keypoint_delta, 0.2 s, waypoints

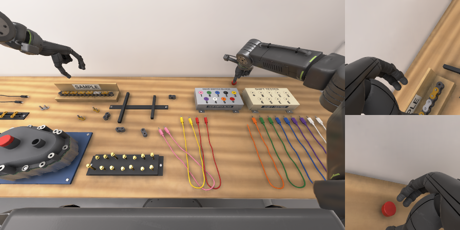R 332 415 552, 0 100 -1, 59 1 81, 40, tips 13 13 105, 20 65 106, 5 66 106, -8 34 55, -18 33 50. L -360 278 415, 1 100 0, -39 0 -92, 46, tips 13 -10 104, 20 -69 105, 5 -68 105, -8 -34 55, -18 -32 50. Base. Head 0 53. Camera 1349, 0 80 60, 100 0 0

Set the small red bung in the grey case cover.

R502506501501500506498499496t500500500i500500500m500501500r500500500l500500499 L500500500498500495501500504t500500500i500500500m500500500r500500500l500500500 B500500500
